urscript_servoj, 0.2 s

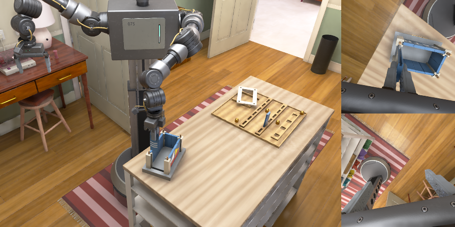R joints -2 128 2 123 -67 31 130, 343 -507 445, 0 0 -100, 0 -100 0, 110. L joints 100 -11 -127 57 -61 28 -138, 609 8 234, 0 0 -100, -87 50 0, 8. Torso joints 912. Base. Camera 1622 -82 1141, -79 12 -61, 13 99 3
servoj([-0.0288, 2.2272, 0.0376, 2.1418, -1.1770, 0.5400, 2.2750]) # right
rq_move(0) # right
servoj([1.7431, -0.1845, -2.2103, 0.9981, -1.0695, 0.4946, -2.4088]) # left
rq_move(236) # left
set_torso([0.912])
set_base([0.000, 0.000, 0.0000])

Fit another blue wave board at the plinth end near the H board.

servoj([1.7272, -0.1853, -2.2162, 0.9930, -1.0593, 0.4843, -2.4084]) # left
rq_move(254) # left
set_base([0.000, 0.000, 0.0002])
